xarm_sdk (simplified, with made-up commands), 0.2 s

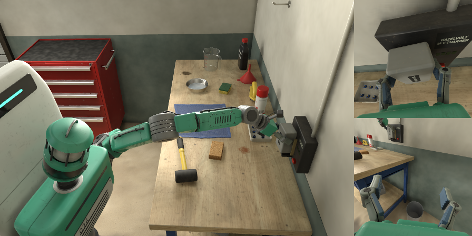R 435 -238 96, 71 69 -12, 68 -72 -12, 116. L 778 479 238, 78 27 -57, 33 -94 1, 74. Base. Camera 630 -529 1057, -25 76 -61, 96 28 -4
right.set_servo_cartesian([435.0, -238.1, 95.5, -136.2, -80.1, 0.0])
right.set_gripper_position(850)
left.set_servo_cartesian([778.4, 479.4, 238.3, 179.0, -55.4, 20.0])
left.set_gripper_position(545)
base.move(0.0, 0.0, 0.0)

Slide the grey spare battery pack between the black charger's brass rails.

right.set_servo_cartesian([434.6, -237.8, 95.9, -136.6, -80.2, 0.4])
left.set_servo_cartesian([783.5, 482.7, 238.3, 179.0, -55.9, 16.1])
left.set_gripper_position(473)
